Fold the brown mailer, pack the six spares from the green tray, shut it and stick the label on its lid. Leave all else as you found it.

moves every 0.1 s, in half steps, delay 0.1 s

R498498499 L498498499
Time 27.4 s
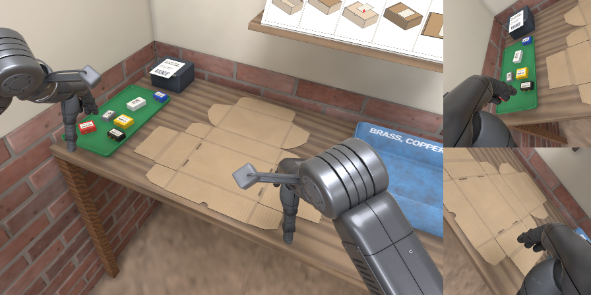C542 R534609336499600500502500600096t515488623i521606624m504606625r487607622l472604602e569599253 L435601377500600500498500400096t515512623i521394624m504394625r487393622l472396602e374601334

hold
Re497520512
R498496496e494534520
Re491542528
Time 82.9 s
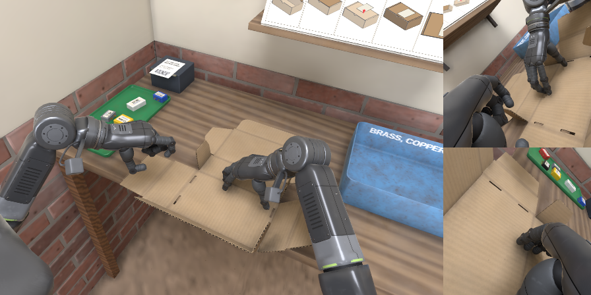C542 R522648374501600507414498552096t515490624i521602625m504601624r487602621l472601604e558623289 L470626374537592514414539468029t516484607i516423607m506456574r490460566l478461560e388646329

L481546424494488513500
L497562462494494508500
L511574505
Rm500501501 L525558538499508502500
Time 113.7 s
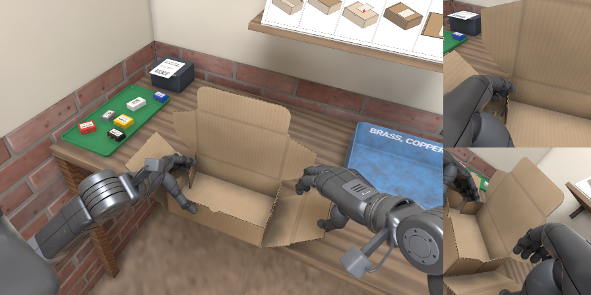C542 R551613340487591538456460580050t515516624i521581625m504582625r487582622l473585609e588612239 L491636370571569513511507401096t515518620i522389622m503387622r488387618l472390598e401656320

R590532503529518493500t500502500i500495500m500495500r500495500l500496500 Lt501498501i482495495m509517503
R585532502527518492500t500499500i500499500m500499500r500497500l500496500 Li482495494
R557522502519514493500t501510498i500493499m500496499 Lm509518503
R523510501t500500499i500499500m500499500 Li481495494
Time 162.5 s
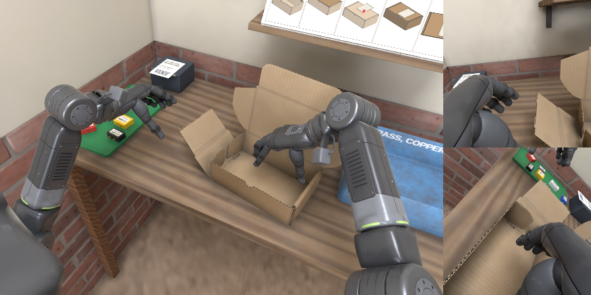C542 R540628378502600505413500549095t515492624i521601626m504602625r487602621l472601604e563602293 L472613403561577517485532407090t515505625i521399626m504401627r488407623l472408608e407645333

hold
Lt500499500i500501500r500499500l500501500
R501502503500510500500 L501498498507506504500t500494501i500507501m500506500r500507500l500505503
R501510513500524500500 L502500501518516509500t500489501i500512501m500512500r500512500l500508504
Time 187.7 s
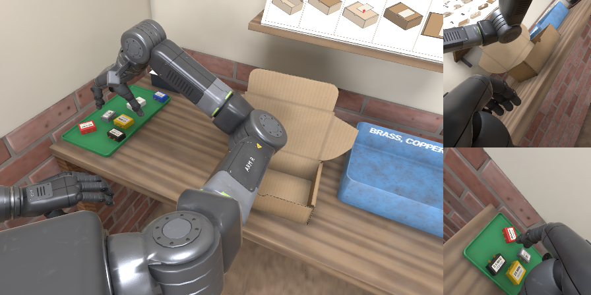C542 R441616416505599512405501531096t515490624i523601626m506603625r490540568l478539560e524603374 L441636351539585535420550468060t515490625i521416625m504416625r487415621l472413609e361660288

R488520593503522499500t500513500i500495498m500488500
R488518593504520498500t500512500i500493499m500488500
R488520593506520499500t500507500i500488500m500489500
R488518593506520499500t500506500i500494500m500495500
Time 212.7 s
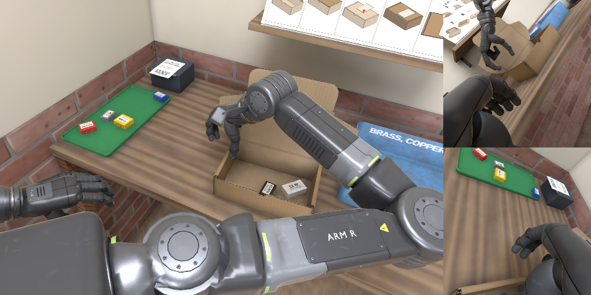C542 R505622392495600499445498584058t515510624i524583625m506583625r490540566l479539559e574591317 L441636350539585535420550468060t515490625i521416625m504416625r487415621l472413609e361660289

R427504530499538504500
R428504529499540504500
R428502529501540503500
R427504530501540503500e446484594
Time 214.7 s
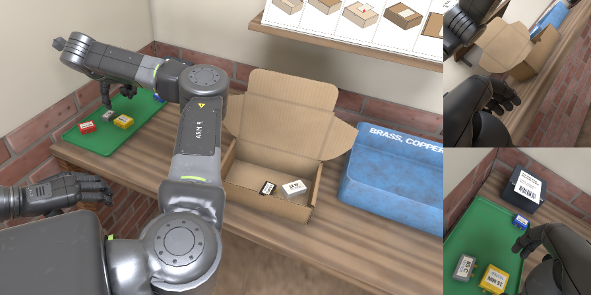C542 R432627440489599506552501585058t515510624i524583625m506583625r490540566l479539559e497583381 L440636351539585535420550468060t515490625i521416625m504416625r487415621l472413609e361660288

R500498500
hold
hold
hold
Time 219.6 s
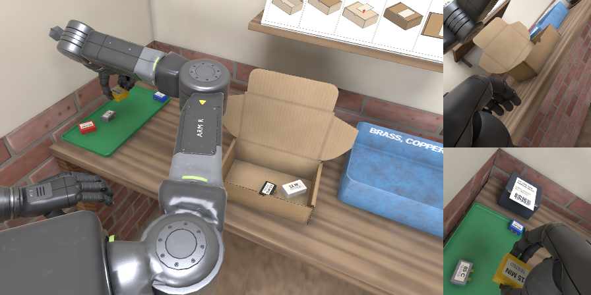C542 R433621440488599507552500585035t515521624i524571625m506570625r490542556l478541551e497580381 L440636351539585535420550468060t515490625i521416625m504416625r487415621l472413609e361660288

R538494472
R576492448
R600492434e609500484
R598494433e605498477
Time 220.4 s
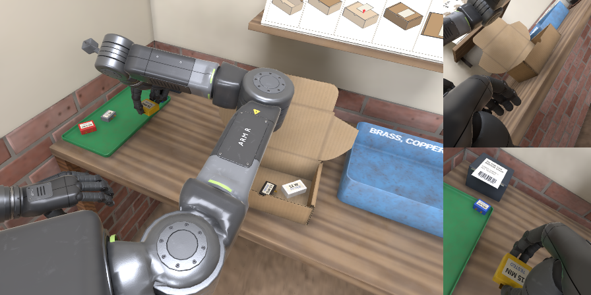C542 R459620423488599508552500585035t515521624i524571625m506570625r490543556l478542551e527580374 L441636351539585535420550468060t515490625i521416625m504416625r487415621l472413609e361659288

R581494444498486499500
R576494448500482500500
R570494450500476500500
R565496454498472499500
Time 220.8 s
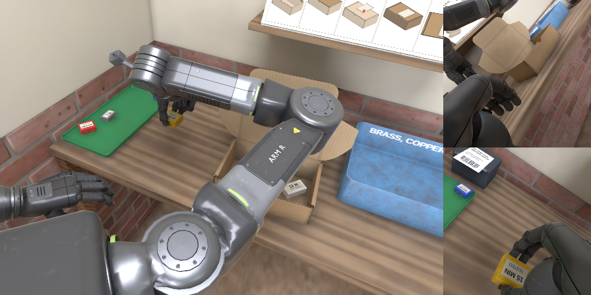C542 R476619411487599506544500590035t515521624i524571625m506570625r490543556l478542551e546582362 L441636351539585535420550468060t515490625i521416625m504416625r487415621l472413609e361660288

R558496460498468499500
R553496464500464500500
R552494462500462500500
R552494462500460500500
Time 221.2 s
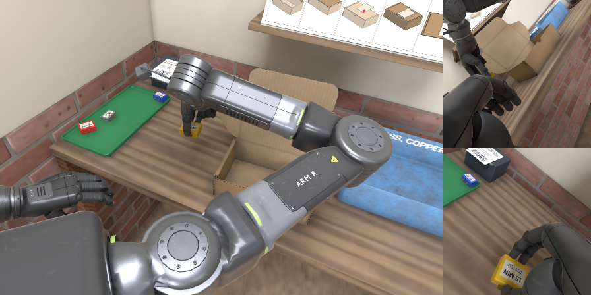C542 R489619403486599503522500598035t515521624i524570625m506570625r490543556l478542551e562586346 L441636351539585535420550468060t515490625i521416625m504416625r487415621l472413609e361660288

R551494464500460500500
R549496466500460500500
R551496464500460500500e531522415
R551496464500462500500
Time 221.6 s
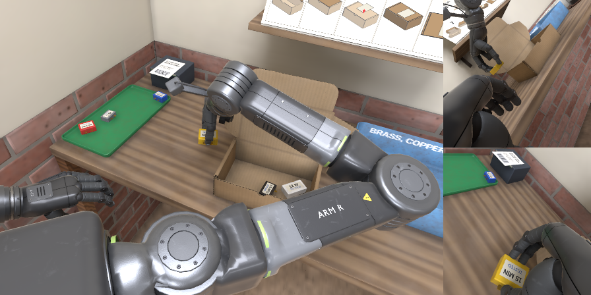C542 R500618395486599499494500600035t515521624i524570625m506570625r490543556l478542551e571589327 L441636351539585535420550468060t515490625i521416625m504416625r487415621l472413609e361660288

R551494464500460500500
R549496466498460499500
R548500467498462499500
R544506470500464500500
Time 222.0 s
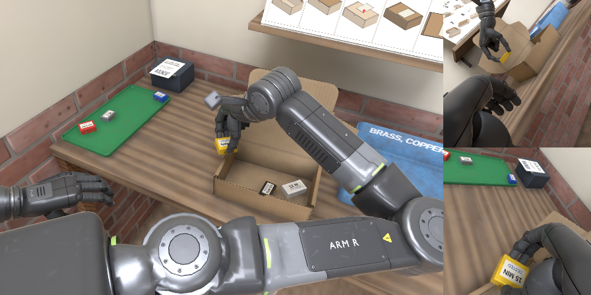C542 R511618388487599495466500594035t515521624i524570625m506570625r490543556l478542551e575593311 L441636350539585535420550468060t515490625i521416625m504416625r487415621l472413609e361660289

R537520474500470500500e503516456
R529534478500476500500e501516462
R520550485500482500500e501514467
R511564491498488499500e502508472
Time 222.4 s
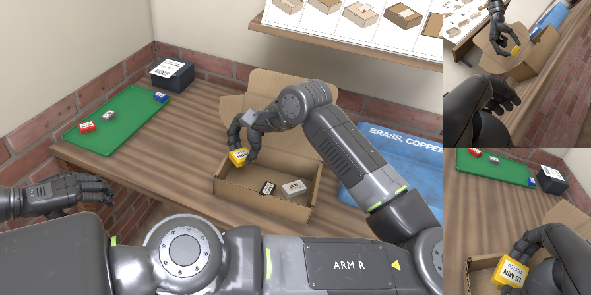C542 R519622382488599493446500584035t515521624i524570625m506570625r490543556l478542551e576596302 L441636350539585535420550468060t515490625i521416625m504416625r487415621l472413609e361660289

R505574496e500504483
R501576498e500502486
R498568499
R498552499
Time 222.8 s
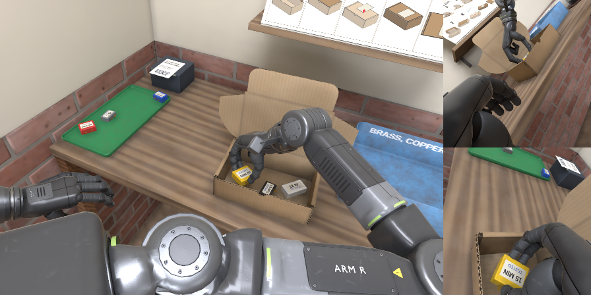C542 R521637381489599491442501581035t515521624i524570625m506570625r490543556l478542551e576597297 L441636350539585535420550468060t515490625i521416625m504416625r487415621l472413609e361660288

R498540499
R498528499t501515497i499492499m500493499
R498516499t500505499i500497499m500498499
Rt500499500i500501500m500501500
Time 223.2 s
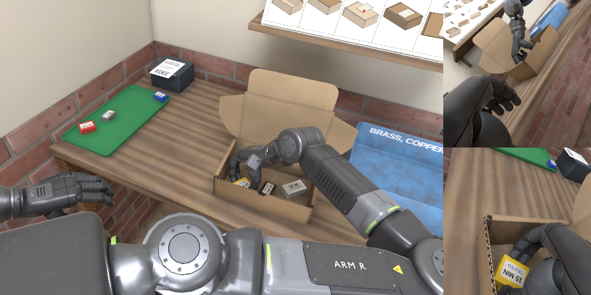C542 R521646381489599492442500582035t515520624i524570625m506570624r490543556l478542551e576596297 L441636350539585535420550468060t515490625i521416625m504416625r487415621l472413609e361659288

Ri500502500m500502500
Rt500499500i500502500m500502500
Rt500498500i500503500m500503500
Rt500497500i500503500m500503500
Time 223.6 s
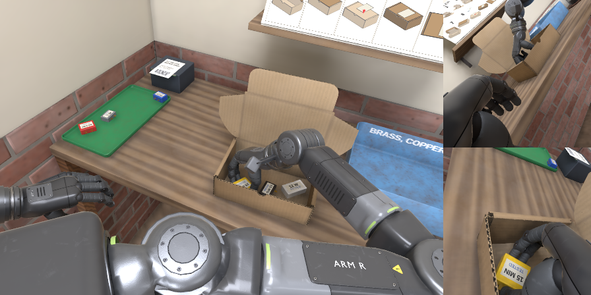C542 R521647381489599492442500582039t515519624i524572625m506572624r490543556l478542551e576596297 L441636350539585535420550468060t515490625i521416625m504416625r487415621l472413609e361660288

Rt500496500
R497498501
hold
R497492501
R498470499t500501500r500499501l500499501
R498442499i500501500m500501500r500499502e499504502
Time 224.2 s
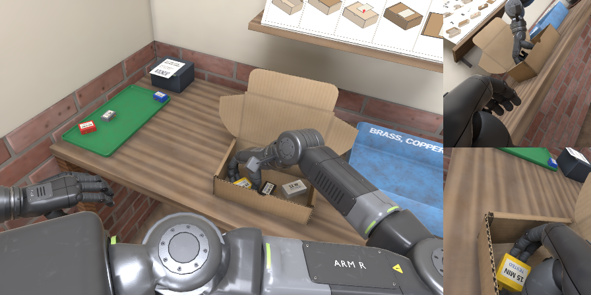C542 R521647381489599491442500582046t515515624i524575625m506575624r490543556l478542551e576596297 L441636350539585535420550468060t515490625i521416625m504416625r487415621l472413609e361659288

R497416501t500502500m500501501r500498506l501498505e501508503
R493406503t500501500i500502500m500502501r500499504l501499503e499504519
R482408509501496498500r500497505l501498506
R467422521504494498500r500498503
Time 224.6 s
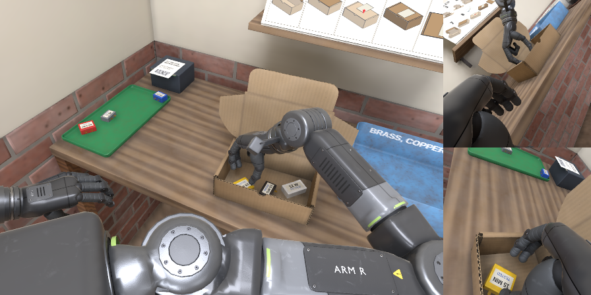C542 R521632381489599492442500582045t515516624i524576625m506576625r490541560l479540555e576597298 L441636350539585535420550468060t515490625i521416625m504416625r487415621l472413609e361660289

R444452533504490498500r500499503l500499504
R426474546505488496500r500500502
R410492555505486496500
R403500558506484494500r500501501
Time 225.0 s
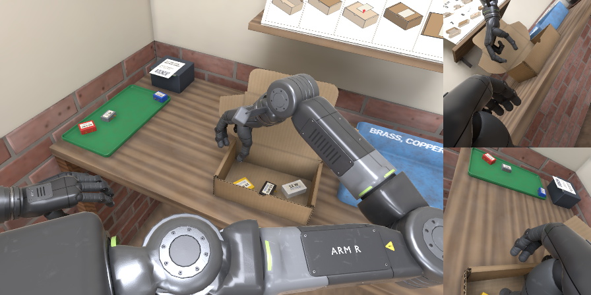C542 R511621388491599494437499578046t515516624i524577625m506577625r490539564l478539559e575593312 L441636350539585535420550468060t515490625i521416625m504416625r487415621l472413609e361660288

R401504558508484496500r500501501
R401506558508484496500r500501501
R401506558508484496500
R401506558509484494500r500500501
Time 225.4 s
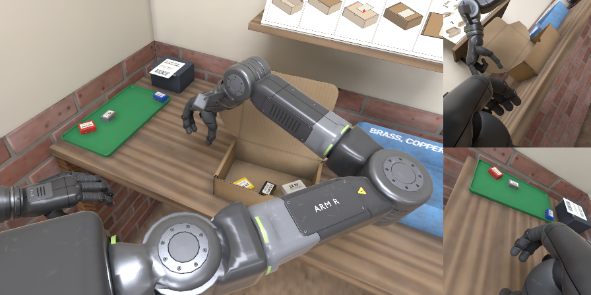C542 R491622400495600497429499570046t515516624i524577625m506577625r490540565l478539559e568588334 L441636351539585535420550468060t515490625i521416625m504416625r487415621l472413609e361660288

R401504558509484494500e436478592
R401504558508484496500e426480588
R402502557509484497500e422484580
R402506557509484497500e415488576
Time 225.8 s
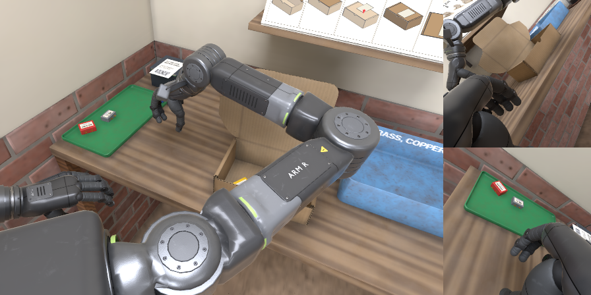C542 R471623413499600502421499561046t515516624i524577625m506577625r490540566l478539559e555584354 L441636351539585535420550468060t515490625i521416625m504416625r487415621l472413609e361659288

R403504558511484495500
R403504558509484494500
R403502558508484496500
R403504558508484496500
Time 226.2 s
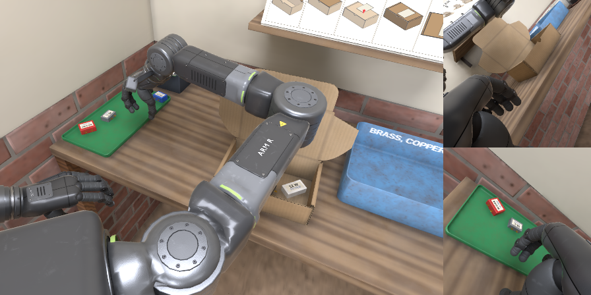C542 R450625426503600507414499551046t515516624i524577625m506577625r490540566l478539559e536582369 L441636351539585535420550468060t515490625i521416625m504416625r487415621l472413609e361660288

R402504560509484497500e393496541
R403504558509484497500e388500533
R402502560511484495500
R408504554509486494500
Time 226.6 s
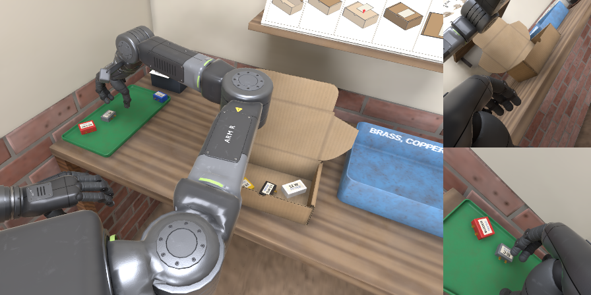C542 R430626438504599512409499541046t515516624i524577625m506577625r490540566l478539559e513582379 L441636351539585535420550468060t515490625i521416625m504416625r487415621l472413609e361660289

R443500534507492497500
hold
hold
R506496499
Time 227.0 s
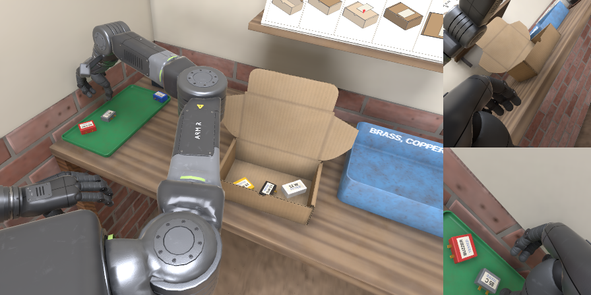C542 R417627446506599516406501534046t515516624i524577625m506577625r490540566l478539559e496583381 L440636351539585535420550468060t515490625i521416625m504416625r487415621l472413609e361660288

hold
hold
R502524501
R504550505
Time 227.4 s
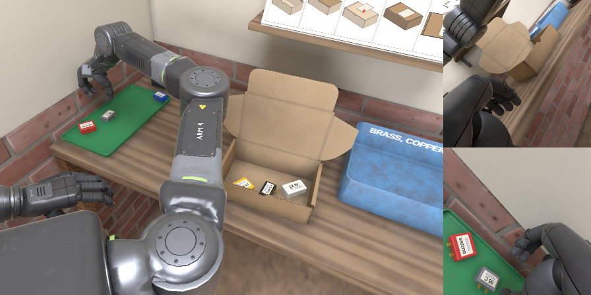C542 R418627446506598516406500535046t515516624i524577625m506577625r490540566l478539559e497583381 L441636351539585535420550468060t515490625i521416625m504416625r487415621l472413609e361660288

R506564506
R502558504500502500500
R502548501e494520501
R503538499e497514501
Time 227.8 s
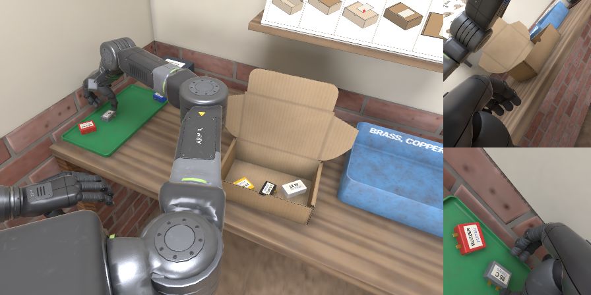C542 R418639447506598516406500535046t515516624i524577625m506577625r490540566l478539559e496590381 L440636351539585535420550468060t515490625i521416625m504416625r487415621l472413609e361660288

R501530498
R501524498
R499514497
hold
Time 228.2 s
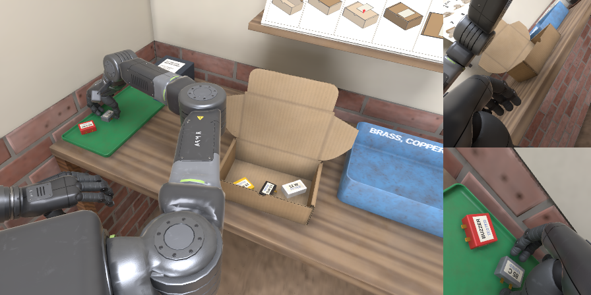C542 R419646448506598516406500535046t515516624i524577625m506577625r490540566l478539559e496592381 L440636351539585535420550468060t515490625i521416625m504416625r487415621l472413609e361660289

hold
Rt500503500i500498500m500497500
Rt500505500i500496500m500495500
Rm500495500
R501498498t500504500i500496500m500495500
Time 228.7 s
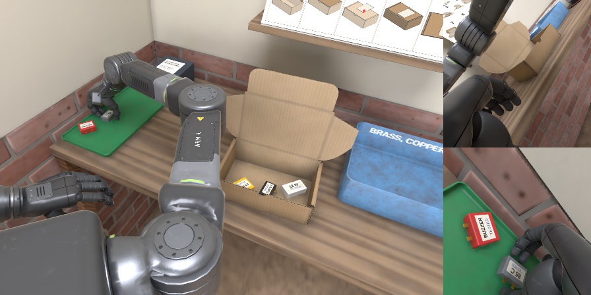C542 R419647448506598516406500535042t515518624i524576625m506575625r490540566l478539559e496593381 L440636351539585535420550468060t515490625i521416625m504416625r487415621l472413609e361660289

Rt500504500i500496500m500495500
Rt500504500i500496500m500495500
Rt500504500i500496500m500495500
Rt500504500i500496500m500495500
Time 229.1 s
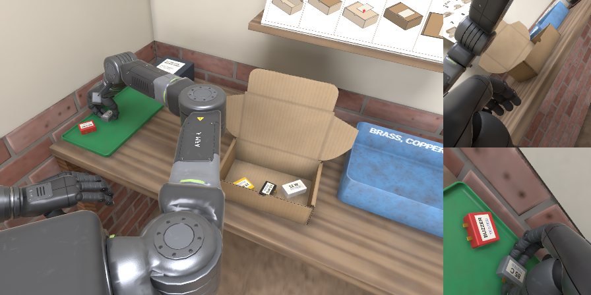C542 R419647448506598516406500535032t515523624i524571625m506569626r490540566l478539559e496593381 L440636351539585535420550468060t515490625i521416625m504416625r487415621l472413609e361660288

Rt500499500i500496501m500500499
Ri500496500m500500499
Ri500495500
Ri500493500
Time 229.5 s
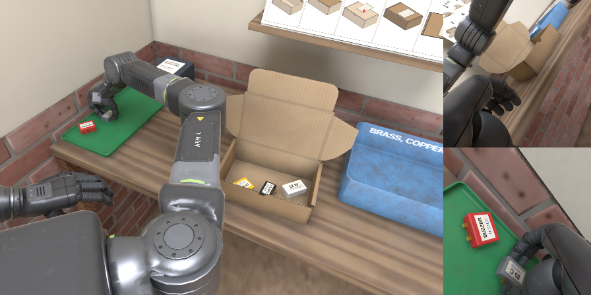C542 R419647448506598516406500535030t515523625i524568626m506567625r490540566l478539559e496593381 L440636351539585535420550468060t515490625i521416625m504416625r487415621l472413609e361660288

Rt500505499i499498499
Rt501513497i499495498m500495498r500500498l501501499
Rt501520495i498492497m500492497r500500497l501500497
Rt502520495i499491497m500492497
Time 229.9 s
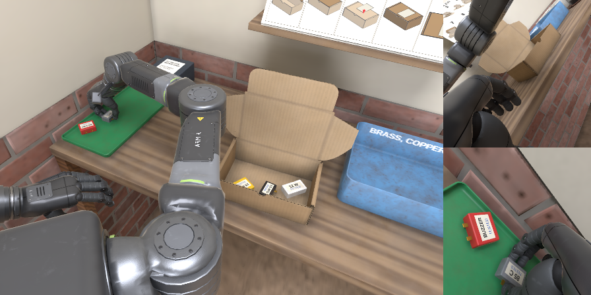C542 R419647448506598516406500535026t515525624i524565625m506566625r490540566l479539559e496593381 L440636351539585535420550468060t515490625i521416625m504416625r487415621l472413609e361660288

Ri499490497r500500497l501500497
Rm500492497r500500497
R499488497r500500497l500500498
R499470497r500500497l500500498
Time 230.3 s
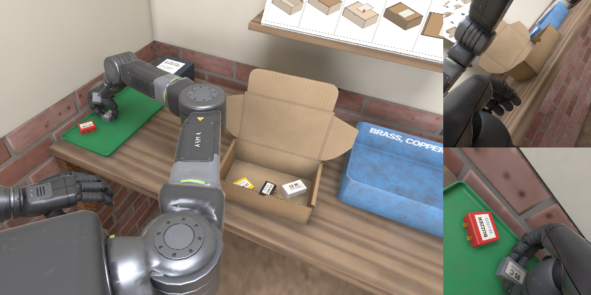C542 R419647448506598516406500535023t515527624i524565625m506565624r490540562l479539556e496593381 L440636351539585535420550468060t515490625i521416625m504416625r487415621l472413609e361660289

R498442496t501512497i499493498m499495499l500500498
R497420493r500501497l500501498
R497402491t502512497l500501498
R496392488e494446498
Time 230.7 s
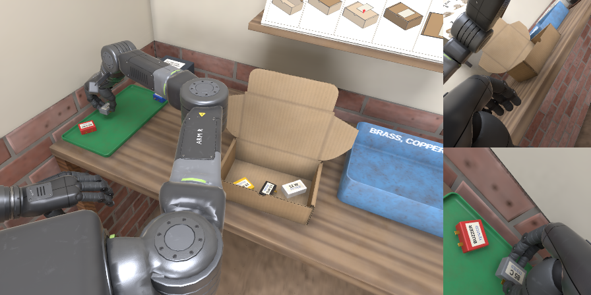C542 R419637447506598516406500535024t515527624i524565625m506565625r491540559l479540553e497588381 L440636351539585535420550468060t515490625i521416625m504416625r487415621l472413609e361660289

R497412491r499501499l500501499e492452497
R497452493
Rt501513497r499501499l500501499
Rt501512497m500495498r500501499
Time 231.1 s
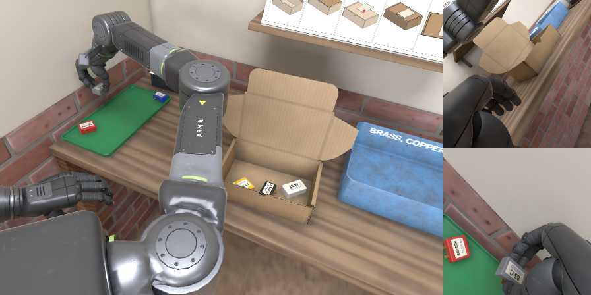C542 R418621446506598517406500535024t515527624i524565625m506565625r490541557l478541552e497580381 L440636350539585535420550468060t515490625i521416625m504416625r487415621l472413609e361660288

hold
R506496492500502500500r500502499
R538496472500506500500
R576494452500512500500
